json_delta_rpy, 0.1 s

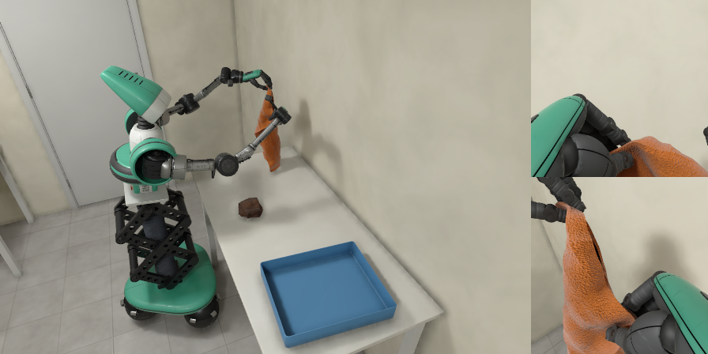R 646 -7 353, -30 69 -66, 85 51 14, 0, tips 17 42 125, 21 54 126, 3 49 127, -13 47 122, -27 49 109. L 665 75 483, 66 -26 -70, -66 26 -71, 1, tips 15 -39 125, 22 -56 127, 2 -54 128, -13 -48 122, -28 -49 109. Base. Camera 49 -1519 1123, 28 77 -57, 93 -36 -3

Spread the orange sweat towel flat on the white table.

{"right": {"position": {"x": 9.7, "y": -6.0, "z": 5.8}, "rotation": {"roll": -1.4, "pitch": -3.4, "yaw": -2.0}}, "left": {"position": {"x": 8.2, "y": 1.4, "z": -1.5}, "grip": 0.00}}
